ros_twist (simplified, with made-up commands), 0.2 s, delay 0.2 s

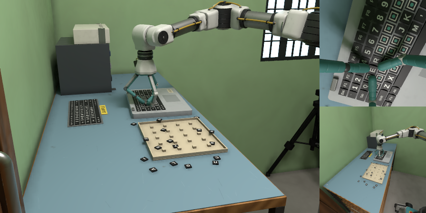R 617 -425 2, 0 0 -100, -98 20 0, 17, tips 0 -12 166, 15 8 168, -14 7 168. Base. Camera 796 733 415, -19 -93 -33, -98 20 0

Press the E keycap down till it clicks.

twist: {linear: {x: 0.002, y: 0.001, z: 0.017}, angular: {x: 0.00, y: 0.00, z: 0.00}}
gripper: {position: 0.021}
thumb: {thumb_x: 0.000, thumb_y: 0.000, thumb_z: 0.000}
index: {index_x: 0.000, index_y: 0.000, index_z: 0.000}
middle: {middle_x: 0.000, middle_y: 0.000, middle_z: 0.000}
cmd_vel: {linear: {x: 0.000, y: 0.000}, angular: {z: 0.00}}
